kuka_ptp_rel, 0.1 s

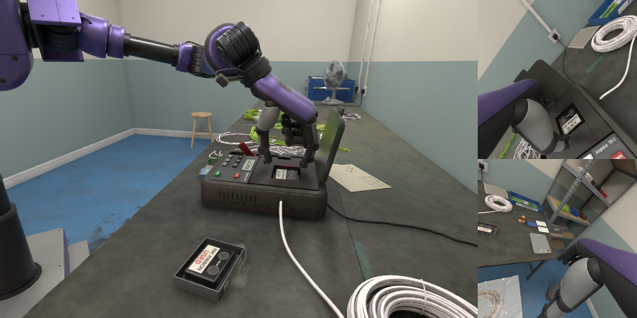R joints 105 16 -84 113 65 -98 94, 663 29 307, 0 0 -100, 100 0 0, 168, tips 26 -18 216, 37 182 218, 7 183 219, -22 184 213, -49 181 180. L joints 37 75 -29 103 43 -88 59, 687 834 116, -14 11 -98, -72 -70 3, 49, tips 26 -30 218, 27 -134 220, 11 -76 129, -17 -71 116, -38 -68 104. Torso joints 403. Camera 1218 329 379, -79 51 -35, 54 84 1

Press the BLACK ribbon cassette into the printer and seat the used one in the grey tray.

L: PTP_REL {A1 -0.43, A2 0.68, A3 1.02, A4 0.16, A5 2.57, A6 0.36, A7 0.35}
